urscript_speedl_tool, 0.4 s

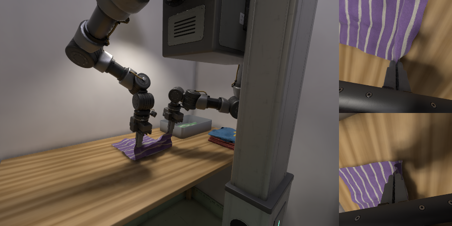R 9 286 872, -14 98 15, 66 20 -72, 2. L -138 304 729, -14 98 15, 66 20 -72, 2. Base. Camera 391, 0 21 98, 100 -2 0

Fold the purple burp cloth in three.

speedl(in_tool([-0.003, -0.118, 0.043, -0.28, -0.01, 0.00]), a=5) # right
rq_move(255) # right
speedl(in_tool([-0.003, -0.090, 0.033, -0.27, 0.00, 0.00]), a=5) # left
rq_move(255) # left
set_base([0.000, 0.000, 0.000])
